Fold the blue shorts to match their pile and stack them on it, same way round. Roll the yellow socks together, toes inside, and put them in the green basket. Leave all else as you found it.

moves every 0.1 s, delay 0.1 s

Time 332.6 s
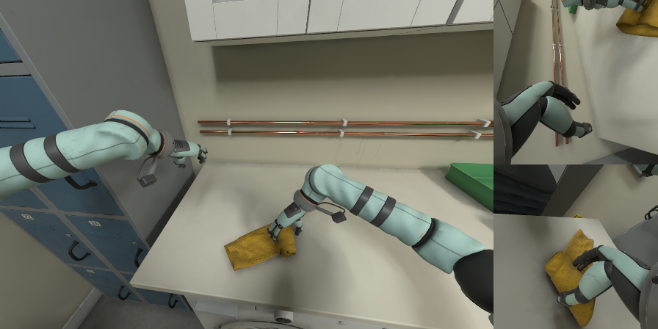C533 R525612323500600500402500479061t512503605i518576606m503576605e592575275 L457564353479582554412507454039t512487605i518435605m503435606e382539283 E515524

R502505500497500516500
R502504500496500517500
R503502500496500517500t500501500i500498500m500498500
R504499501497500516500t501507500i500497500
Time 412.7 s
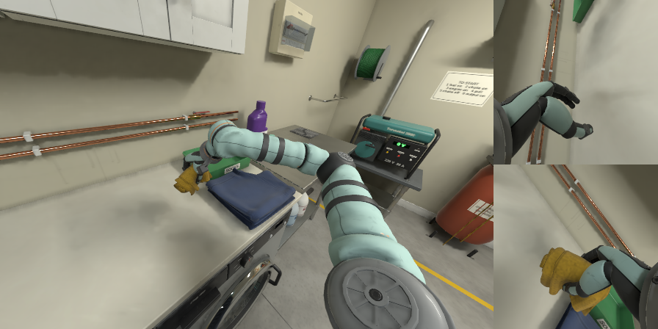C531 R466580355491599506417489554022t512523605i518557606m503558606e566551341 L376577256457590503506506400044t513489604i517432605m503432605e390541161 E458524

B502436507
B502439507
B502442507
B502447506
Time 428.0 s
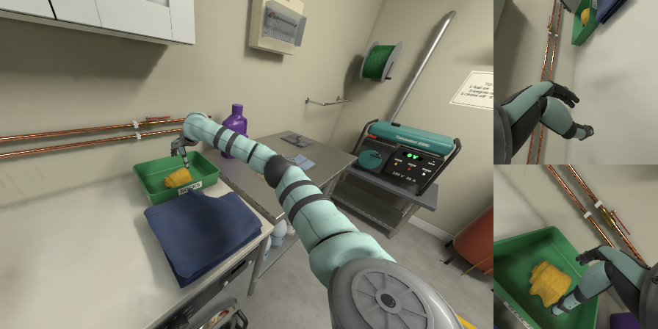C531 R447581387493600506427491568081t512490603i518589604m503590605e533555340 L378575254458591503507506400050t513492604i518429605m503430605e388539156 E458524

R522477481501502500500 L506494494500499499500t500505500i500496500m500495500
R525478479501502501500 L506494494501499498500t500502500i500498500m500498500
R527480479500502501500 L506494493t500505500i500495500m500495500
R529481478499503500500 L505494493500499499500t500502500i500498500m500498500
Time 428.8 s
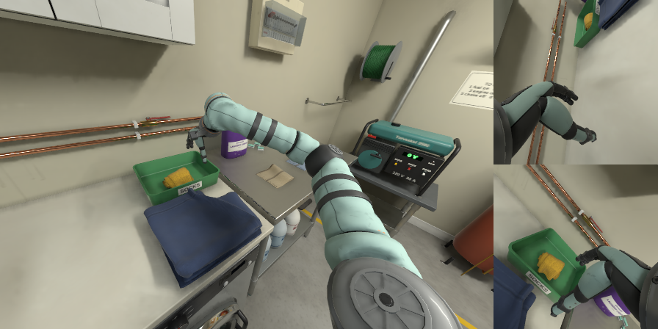C531 R469565371492599509433488573081t512490603i518589604m503590605e561544338 L382570249461592503509507401066t513500604i518422606m503422605e392534151 E458524

R537487481500504500500 L506494494t500506500i500494500m501494500
R537489482499503500500 L505494493500499499500t500503500i500498500m501497500
R536491483499503500500 L505494493t500505500i500495500m500494500
R534493485500503500500 L505494494500499499500m500497500
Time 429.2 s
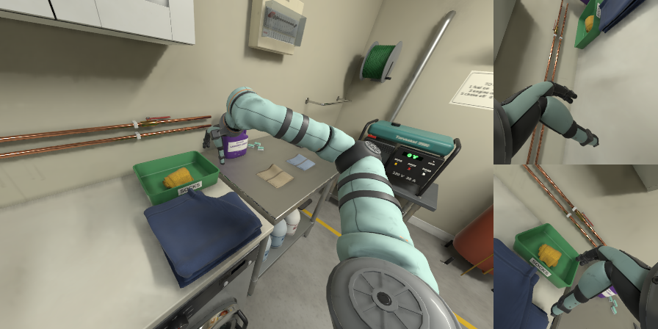C531 R487559362492599510437487577081t512490603i518589604m503590605e576538331 L384567246463593502511507401077t512506604i518416606m504416605e394532149 E458524

R530495488500503500500 L505495494t500504499i500496499m500495500
R525497489 L504496495501500499500m500498500
R520499491499501500500 L503496496501500499500t500503499i500497499m500497500
R515499494 L503497497
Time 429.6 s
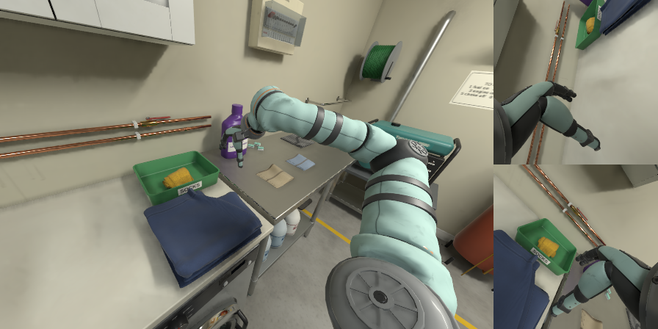C531 R497557357492599511440486579081t512490603i518589604m503590605e588532322 L385565244465593503512507401081t512509604i518412605m504412605e396531147 E458524

R509500497500501500500 L502499498
hold
hold
hold
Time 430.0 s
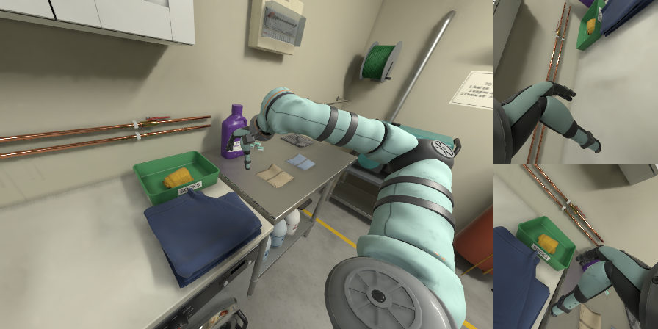C531 R500557356492599511441487579081t512490603i518589604m503590605e590531320 L386565244465594503512507401081t512511603i518411604m503411605e397531147 E458524

hold
hold
L500500499
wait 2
L501500498
hold
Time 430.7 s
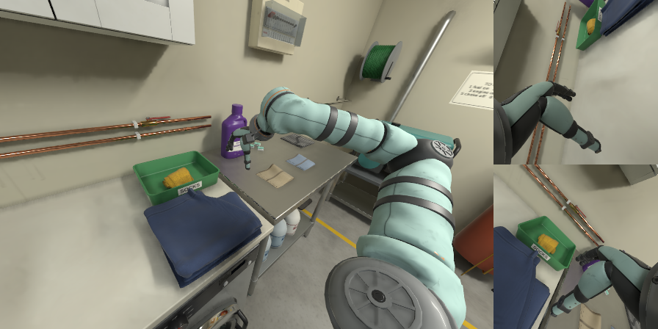C531 R500557357492599511441487579081t512490603i518589604m503590605e589531320 L386565244465594503512507401081t512511603i518411604m503411605e397530147 E458524

hold
hold
hold
hold
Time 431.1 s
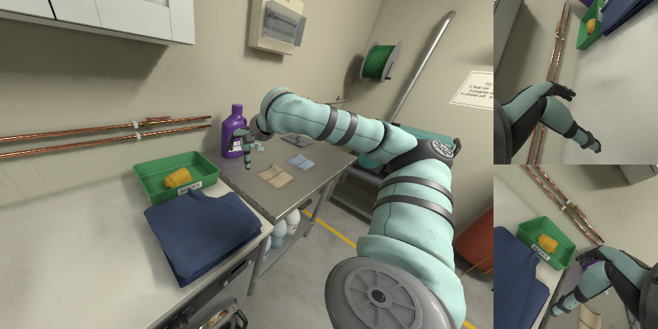C531 R500557357492599511441487579081t512490603i518589604m503590605e589531320 L386565244465594503512507401081t512511603i518411604m503411605e397530146 E458524

hold
hold
hold
hold
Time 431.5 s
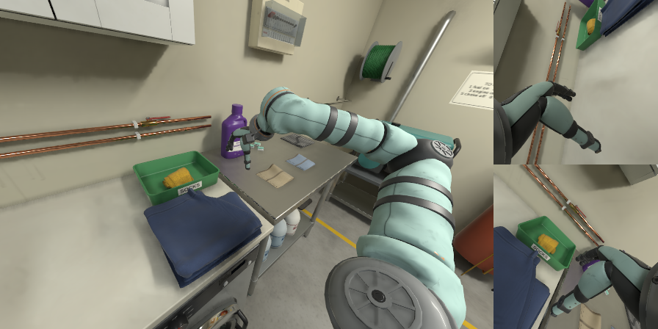C531 R500557357492599511441487579081t512490603i518589604m503590605e589531320 L386565244465594503512507401081t512511603i518411604m503411605e397530146 E458524

hold
hold
hold
hold
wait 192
done
